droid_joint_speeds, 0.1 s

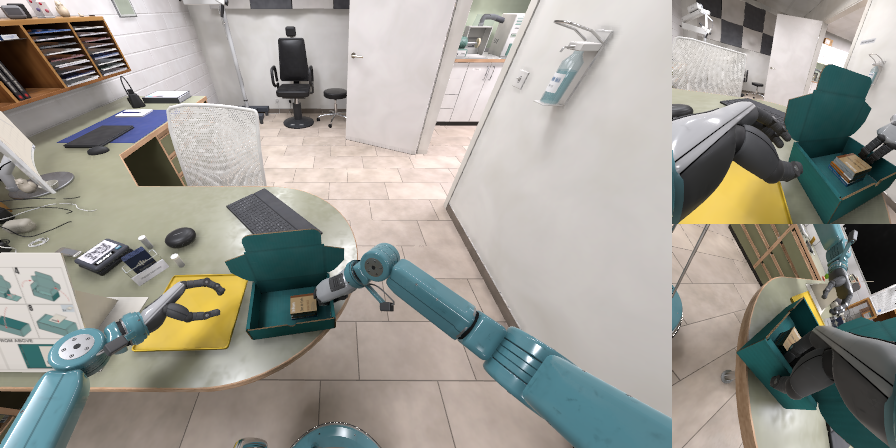R joints 40 14 -53 87 58 -65 -60, 444 19 794, 24 5 -97, -20 98 0, 4, tips 16 37 123, 21 55 124, 4 55 125. L joints -12 25 21 102 96 -55 -14, 404 295 860, 19 -83 -53, -98 -11 -18, 36, tips 15 -21 124, 21 -72 125, 4 -72 125. Torso joints 316. Base. Camera 147 1 1375, 72 1 -70, 1 -100 0

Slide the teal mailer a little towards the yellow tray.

[-0.02, -0.02, -0.02, -0.08, 0.00, 0.06, -0.06, 1.00, 0.007, 0.012, 0.000, 0.000, 0.000, 0.000, 0.000, 0.000, 0.000, 0.01, 0.00, 0.00, -0.01, 0.00, 0.00, 0.00, 0.63, 0.000, 0.000, 0.000, 0.000, 0.000, 0.000, 0.000, 0.000, 0.000, -0.001, 0.000, 0.000, 0.00]
